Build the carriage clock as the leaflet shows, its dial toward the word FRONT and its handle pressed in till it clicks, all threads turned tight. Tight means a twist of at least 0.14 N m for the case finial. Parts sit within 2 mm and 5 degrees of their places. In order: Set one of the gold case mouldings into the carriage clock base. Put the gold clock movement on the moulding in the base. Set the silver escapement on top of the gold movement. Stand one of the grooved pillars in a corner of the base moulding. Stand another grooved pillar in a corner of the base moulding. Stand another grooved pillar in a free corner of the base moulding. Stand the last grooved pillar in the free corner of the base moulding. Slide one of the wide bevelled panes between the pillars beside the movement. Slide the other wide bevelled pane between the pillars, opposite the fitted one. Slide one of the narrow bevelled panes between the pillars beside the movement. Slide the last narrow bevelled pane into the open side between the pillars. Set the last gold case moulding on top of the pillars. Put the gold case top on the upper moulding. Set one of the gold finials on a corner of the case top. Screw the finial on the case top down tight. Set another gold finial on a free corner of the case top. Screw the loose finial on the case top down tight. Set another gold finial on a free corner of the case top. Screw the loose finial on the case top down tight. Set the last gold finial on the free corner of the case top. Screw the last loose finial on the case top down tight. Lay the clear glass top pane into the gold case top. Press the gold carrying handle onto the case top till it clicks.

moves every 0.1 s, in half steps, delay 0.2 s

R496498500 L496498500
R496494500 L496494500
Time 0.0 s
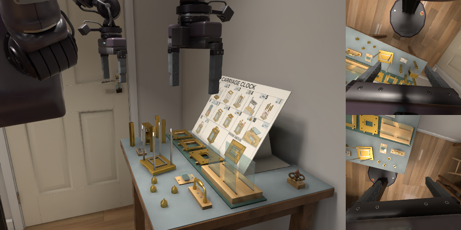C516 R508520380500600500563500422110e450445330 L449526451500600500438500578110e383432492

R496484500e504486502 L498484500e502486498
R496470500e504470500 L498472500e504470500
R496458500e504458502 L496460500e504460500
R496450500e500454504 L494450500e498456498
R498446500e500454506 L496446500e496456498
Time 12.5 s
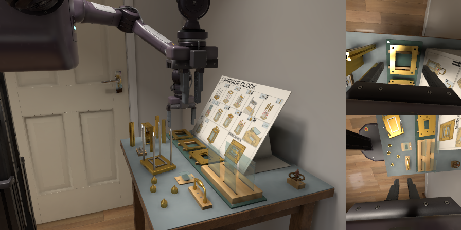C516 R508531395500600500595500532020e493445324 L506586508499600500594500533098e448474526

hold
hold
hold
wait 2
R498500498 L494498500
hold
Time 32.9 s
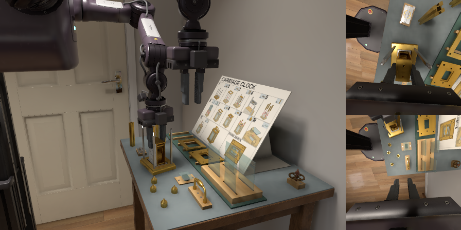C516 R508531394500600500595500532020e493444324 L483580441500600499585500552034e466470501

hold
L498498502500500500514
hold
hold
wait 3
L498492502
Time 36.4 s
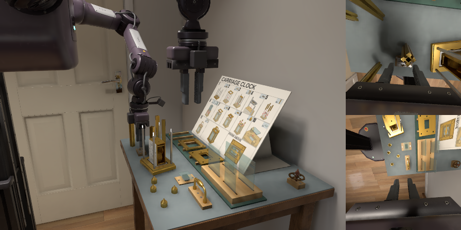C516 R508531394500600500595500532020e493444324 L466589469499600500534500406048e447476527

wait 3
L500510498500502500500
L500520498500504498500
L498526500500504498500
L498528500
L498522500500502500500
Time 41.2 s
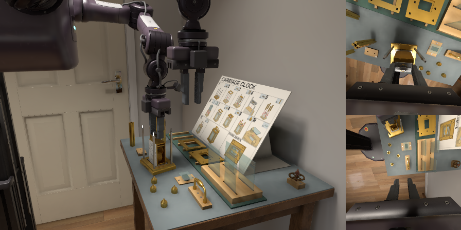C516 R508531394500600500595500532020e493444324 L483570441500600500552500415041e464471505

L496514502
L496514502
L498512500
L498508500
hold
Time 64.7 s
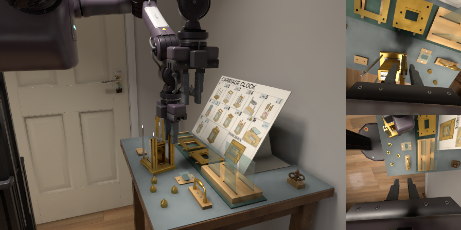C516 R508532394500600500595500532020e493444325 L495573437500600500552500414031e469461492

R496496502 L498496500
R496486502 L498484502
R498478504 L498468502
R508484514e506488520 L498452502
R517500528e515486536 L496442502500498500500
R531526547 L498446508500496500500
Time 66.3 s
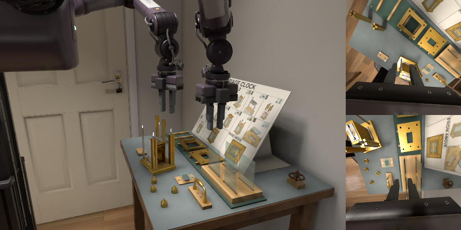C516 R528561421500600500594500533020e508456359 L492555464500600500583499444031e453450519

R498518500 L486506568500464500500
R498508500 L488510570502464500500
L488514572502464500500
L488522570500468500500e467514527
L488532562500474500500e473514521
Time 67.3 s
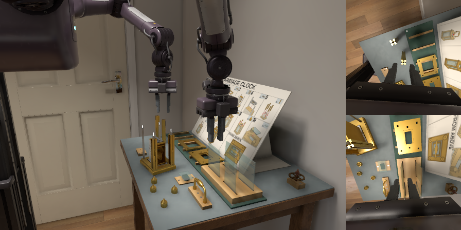C516 R529567422500600500594500533020e508460361 L487567495500600499600500495031e437458534

hold
hold
hold
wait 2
L498498494
hold
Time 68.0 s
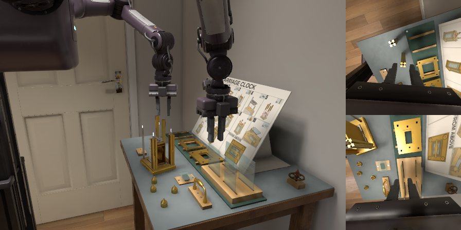C516 R529567422500600500594500533020e508459361 L487568495500600500600500495031e438458533

L498498496
hold
hold
L498514498e506516498
L496528500e506536498
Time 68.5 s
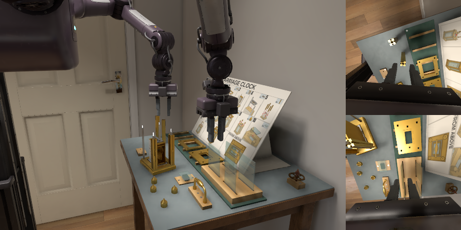C516 R529567422500600500594500533020e508459361 L487568494501600500600499495031e438458533

L496538500502498500500
L498538500
L498530498500500500500
L498518500
L498506498
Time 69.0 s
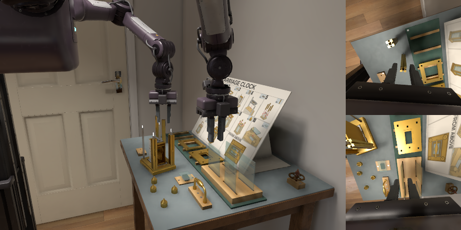C516 R529567422500600500594500533020e508460360 L487577494500600500600500495031e440465533

hold
hold
hold
L498498500500500500470
hold
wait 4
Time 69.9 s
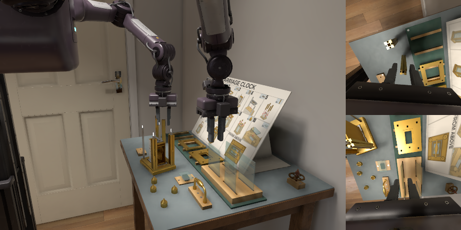C516 R529567422500600500594500533020e508460360 L487578494500600500600500495029e440466533

hold
hold
L498492498
L498478496
L496456488500494500500
L491434472500488500500
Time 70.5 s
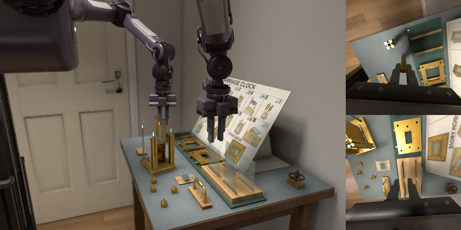C516 R529567422500600500594500533020e508460360 L487577494500600500600500495015e439465533

L483422454500482500500
L479420441500478500500e510466488
L478422433500474500500
L476424427500472500500
L474428425500472502500e529462471
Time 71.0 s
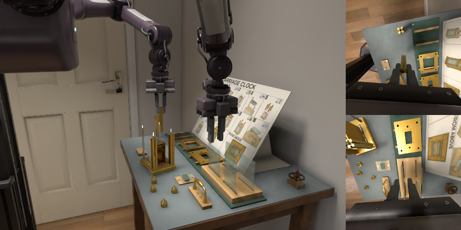C516 R529567422500600500594500533020e508460360 L484559483501600500599499511015e439457532

L476432423500470502500e533444461
L474436421500470500500e531434453
L472440421500472500500e529448453
L474446423500476500500e527456453
L476456429500480502500e525456451
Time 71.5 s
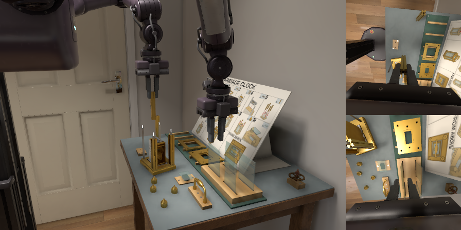C516 R529567422500600500594500533020e508459361 L477540463501600500593499537015e446443522

L479472439500484502500e523468459
L483492450498488500500e523490465
L487512468498492500500e521508478
L492526486
L496530496
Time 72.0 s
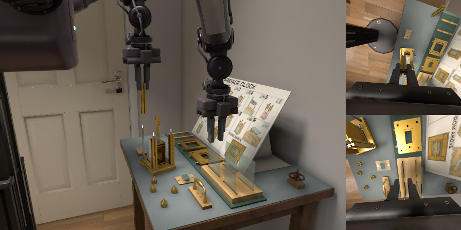C516 R529567421500600500594500533020e508460361 L472533446500600500586500551015e453437511

L498524500
L498512502
hold
L496498500
hold
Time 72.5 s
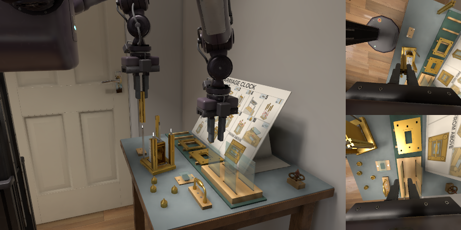C516 R529567422500600500594500533020e508459361 L472539445500600500585500552015e455440511

hold
hold
hold
L498500502
hold
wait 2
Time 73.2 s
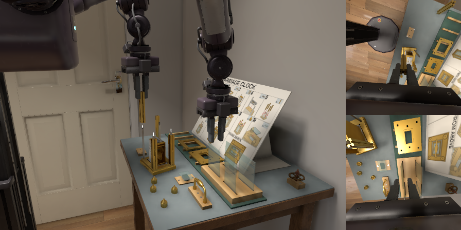C516 R529567421500600500594500533020e508459361 L472539445500600500586500552015e455440511

L496502500
L496508502
L496512502
L498512500
L498508500
L498506500
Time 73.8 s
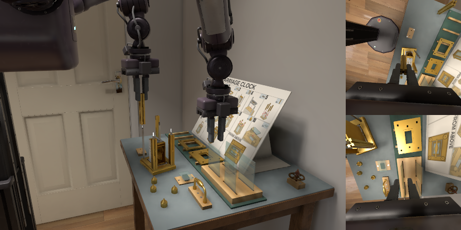C516 R529567422500600500594500533020e508459361 L471542446500600500586500552015e456441511

hold
hold
hold
L496512500
L496532500
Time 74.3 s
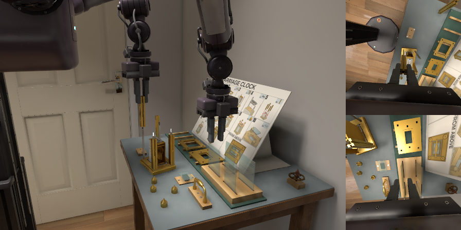C516 R529567422500600500594500533020e508459361 L472543446500600500586500552015e456442511

L498556500
L498576500e522542487
L498584500
L498580500502500498500
L496568502
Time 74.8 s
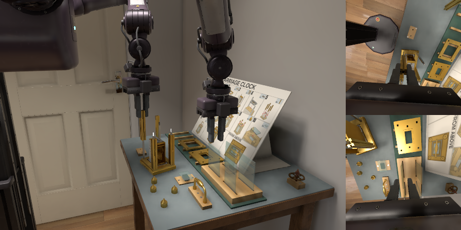C516 R529567422500600500594500533020e508459361 L472560446499600500586501552015e461452508

L498552502
L498534502
L498520502
L498508502
hold
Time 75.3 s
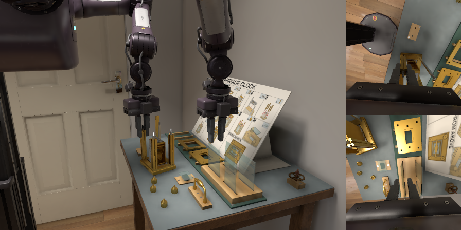C516 R529567421500600500594500533020e508459361 L471573446500600500586500552015e464461505

hold
L498500502500500500516
hold
hold
hold
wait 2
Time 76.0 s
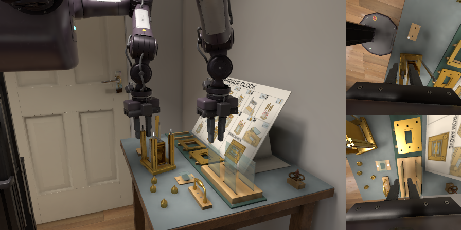C516 R529567421500600500594500533020e508460361 L472573446500600500586500552031e464461505

R496506500 L496492498
R498518500 L496478498e498482500
R498530500 L498460500e494468506
R496536500500498500500 L500444500e490462510
R496532502 L498444502e488464512
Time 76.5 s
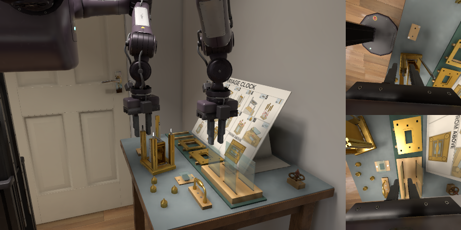C516 R529572421500600500594500533020e508462362 L472567446500600500586500552031e463458506

R496522502 L498452506
R498510500 L501464528
R498504500 L505472556500502500500
L508480582500504500500
L510488598500506500500e436480570
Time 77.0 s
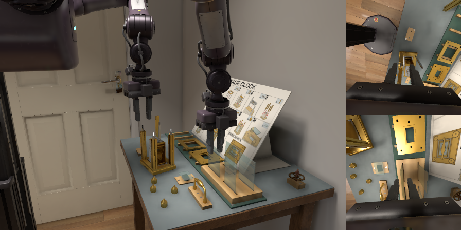C516 R529577421500600500594500534020e508465363 L472557452500600500586500551031e457449513

L509492604500506500500e432484564
L511496604500506500500e433492558
L511500602500508500500e433510556
L511504602500508500500e431534556
L510510600502506500500e437542548
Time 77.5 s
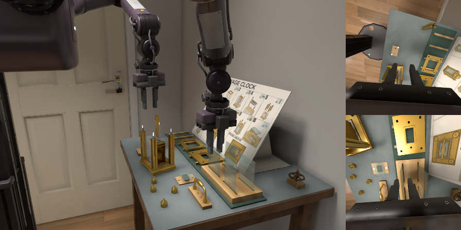C516 R529577422500600500594500534020e508465363 L476555480500600500589500546031e438447531

L510514598502506500500e447532535
L510520588502506498500e461530523
L508528572e472532517
L505534550500502500500e484536512
L503538524500502500500e500534504
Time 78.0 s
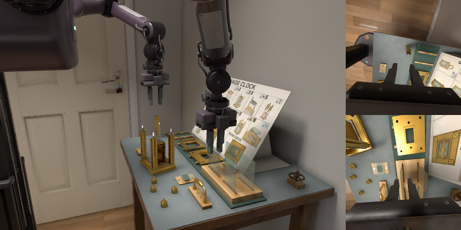C516 R529577422500600500594500534020e508465363 L479562507500600500591500541031e423457541

L502532508
L500522500
L498512496
hold
hold
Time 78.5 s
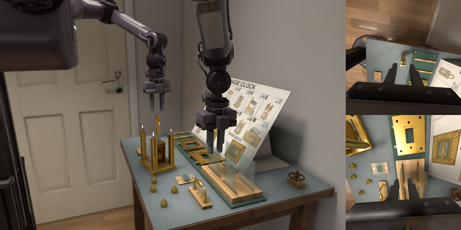C516 R529577422500600500594500534020e508465363 L480568509500600500591500541031e423462541

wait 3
R500498496 L500496496
hold
L498498496
hold
hold
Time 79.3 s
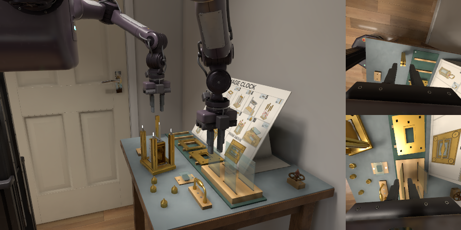C516 R529577422500600500594500534020e508465363 L480568509500600500591500541031e423462541

L498512498500502500500
L498528498
L498538498
L498538498
L498530498
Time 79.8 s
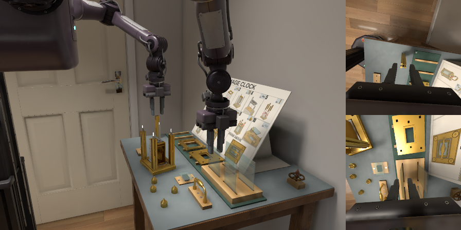C516 R529577422500600500594500534020e508465363 L480575509500600500592500540031e425465541

L498518498
hold
L498500498
hold
hold
L498498498500500500470
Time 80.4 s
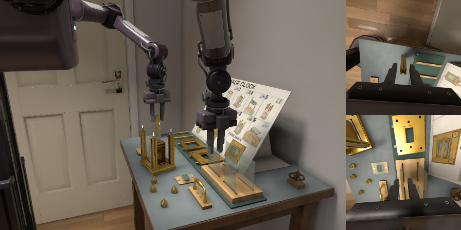C516 R529577422500600500594500534020e508465363 L480578509500600500592500540031e426467540

hold
hold
hold
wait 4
L498490498
L498478498
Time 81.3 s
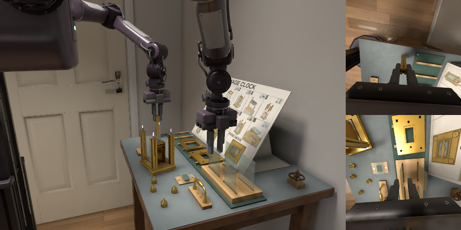C516 R529577422500600500594500534020e508465363 L480578509500600500592500540015e426467540

L500456486
L503432466502498500500
L503420446502496500500
L506418430500494500500
L506422424500494500500
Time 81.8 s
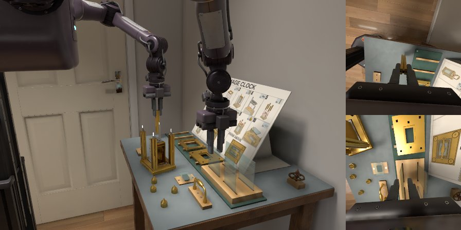C516 R529577422500600500594500534020e508465363 L480567504500600500591500541015e426462540

L506426420500494500500e543468475
L506430416500494502500e551454467
L508434414498494502500e553440457
L508436414500494500500e551436449
L506438412500492500500e549438443
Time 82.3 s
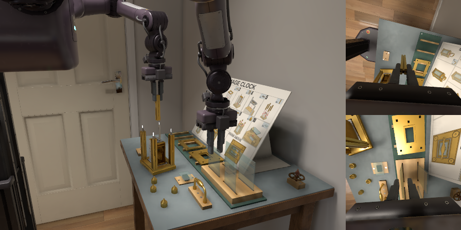C516 R529577422500600500594500534020e508465363 L482547483500600500589500546015e437451533

L504446412500494500500e543446445
L506458420500496500500e541464447
L506474432498496500500e535482455
L505488444
L501508462500498500500
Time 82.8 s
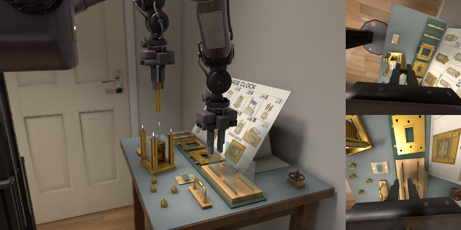C516 R529577421500600500594500534020e508465363 L485533459500600500586500551015e448438518

L498526482
L498532496
L496524500
L498512500
hold
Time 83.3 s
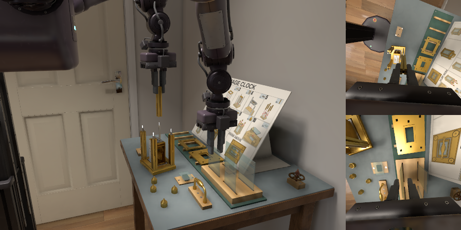C516 R529577422500600500594500534020e508465363 L485538453500600500585500552015e453441514

hold
hold
hold
L496498502
L496498504
hold
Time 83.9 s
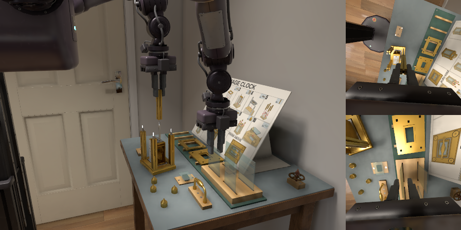C516 R529577422500600500594500534020e508465363 L485539453500600500585500552015e454442514

hold
hold
L498504500
L498510500
L496512500
L498510500
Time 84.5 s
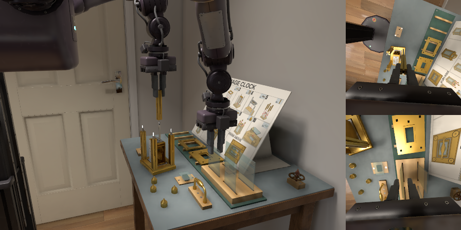C516 R529577422500600500594500534020e508465363 L485541454500600500585500552015e454443514

L498508498
L496506498
L496506498
hold
hold
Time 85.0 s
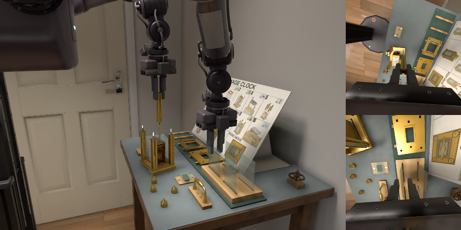C516 R529577422500600500594500534020e508465363 L485542454500600501585499552015e454443514

L498498500
L498490500
L496484500
L496484500
L496490500
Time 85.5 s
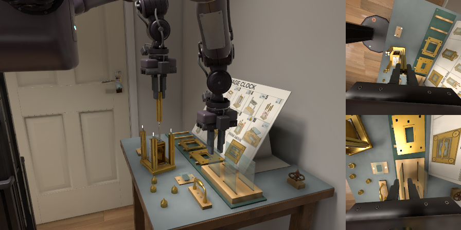C516 R529577422500600500594500534020e508465363 L485540454500600500585500552015e454443515

hold
hold
hold
L498500498
L498504496
L498506498
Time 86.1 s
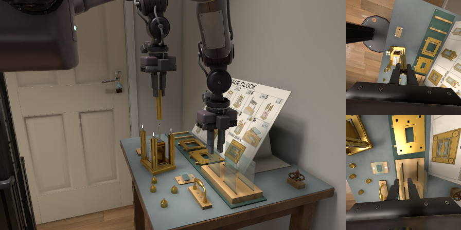C516 R529577422500600500594500534020e508465363 L485540454500600500585500552015e453442515

L498508500
L498510500
L498508500
L498506500
L496504500
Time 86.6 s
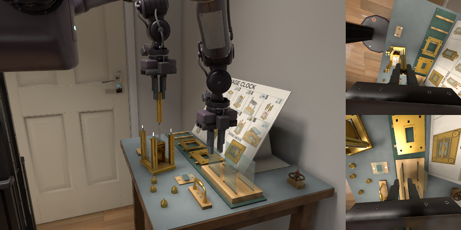C516 R529577422500600500594500534020e508465363 L485542454500600500585500552015e454444514

hold
hold
hold
L498514500
L498532500e510514492
L498556500e514526494
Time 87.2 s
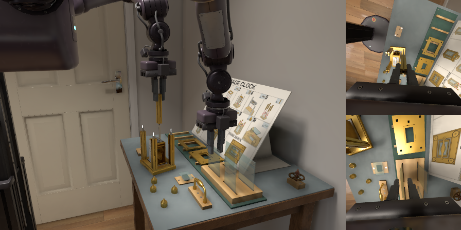C516 R529577422500600500594500534020e508465363 L485543454500600500585500552015e455445514

L498574500e520544490
L496582500e520550490
L496580500e518548488
L498568500e514542490
L498554500e510534492
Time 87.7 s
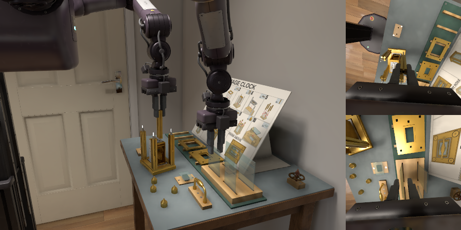C516 R529577422500600500594500534020e508465363 L485562454500600500585500552015e460456511

L496536500500500498500
L498520500
L498508500
hold
hold
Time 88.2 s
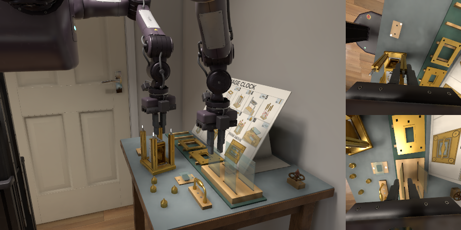C516 R529577422500600500594500534020e508465363 L485573454500600500585500552015e461462510

R498500500500500500480 L498500500500500500540
L498500500500500500540
L496500500500500500540
L496500500500500500540
L498500500500500500540
L498498500500500500540
L496498500500500500535
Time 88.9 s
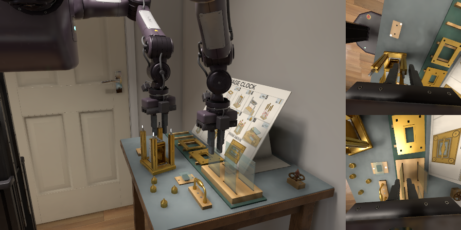C516 R529577422500600500594500534002e508465363 L485574454500600500585500552049e461462510

hold
hold
hold
hold
hold
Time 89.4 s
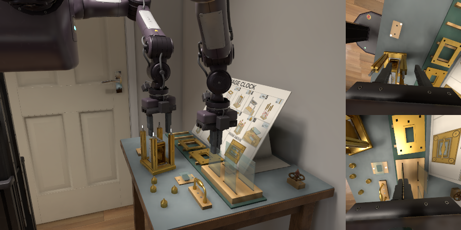C516 R529577422500600500594500534002e508465363 L485573454500600500585500552079e461462510

R498490500 L498490500
R498478500 L498476500
R496458500 L498456500
R492436502e496460496 L498436500
R480422510500496500500e496452498 L500434504500502500500e486458512
